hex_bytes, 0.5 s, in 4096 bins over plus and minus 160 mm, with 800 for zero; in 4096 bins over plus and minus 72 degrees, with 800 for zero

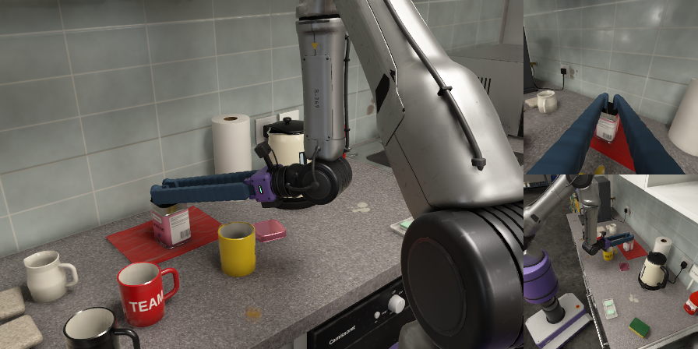R -240 445 1008, -85 25 46, 47 0 88, 16. Camera 1489, -1 38 93, 100 3 0

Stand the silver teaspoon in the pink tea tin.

97480868C8047C7803C0B
